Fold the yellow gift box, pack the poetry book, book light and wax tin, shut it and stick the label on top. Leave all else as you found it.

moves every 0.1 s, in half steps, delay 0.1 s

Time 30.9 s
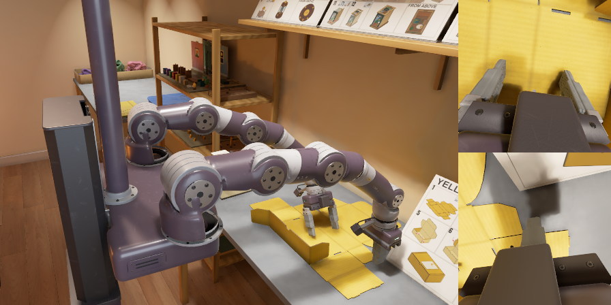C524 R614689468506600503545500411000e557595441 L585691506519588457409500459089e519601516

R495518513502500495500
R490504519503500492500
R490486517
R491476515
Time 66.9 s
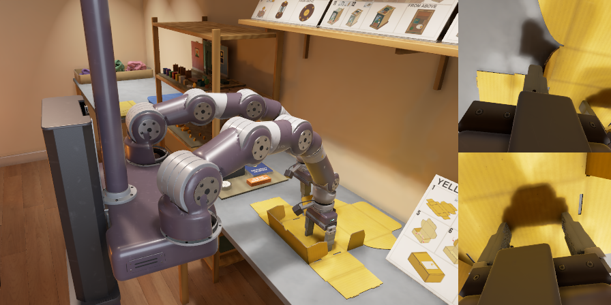C524 R576692495500600501545501411083e541585462 L577681543510599504544500410000e518584523

L537496431484500492500
L533518437481500490500
L524534449484500493500
L519540462489500494500
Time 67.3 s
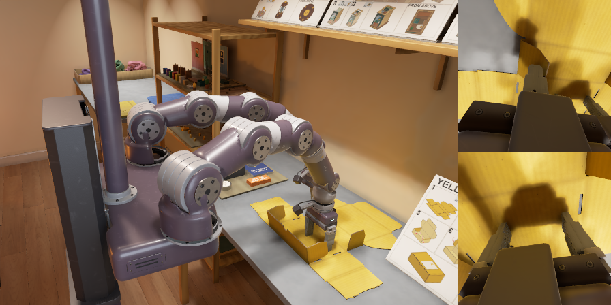C524 R576692495500600501545501411083e541585462 L584682529515599493544487411000e520586518

L512542478
L506536489497500499500
L502522495
L501508497
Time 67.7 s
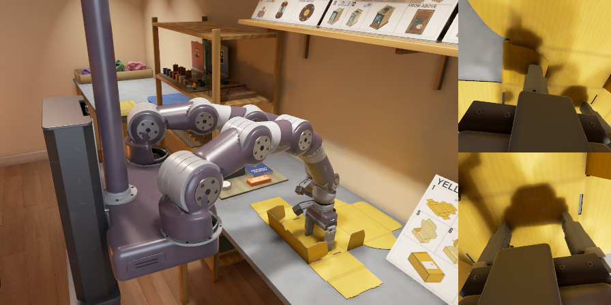C524 R576692495500600501545501411083e541585462 L586690525517598489543483412000e520595517

hold
L499494503
L490466519509500505500
L481436538516500508500
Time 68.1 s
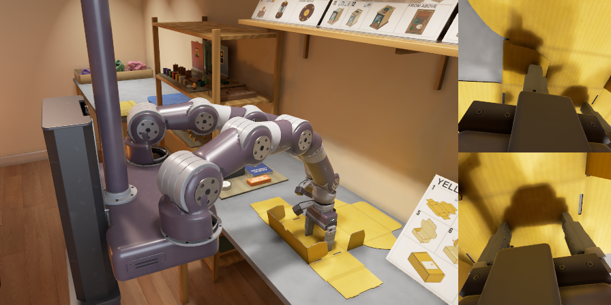C524 R576692495500600501545501411083e541585462 L585689526517598490543484411000e520595517

L474430552520500511500
L473440556520500511540
L493450542513500510540
L515460520505500507540
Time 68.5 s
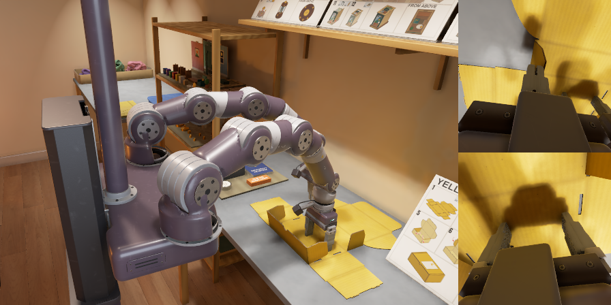C524 R576692495500600501545501411083e541585462 L581675537510599503544498410018e519581518

L516478507
hold
hold
hold
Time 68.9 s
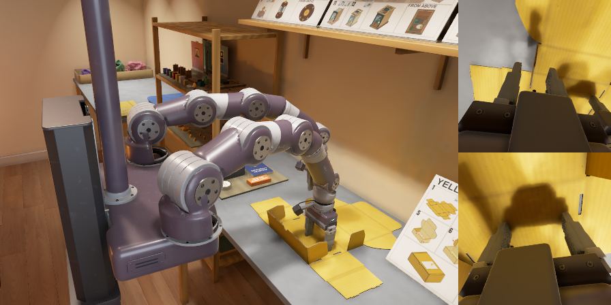C524 R576692495500600501545501411083e541585462 L583671538508600504544500410042e520582519

hold
hold
L504522500
L509544501
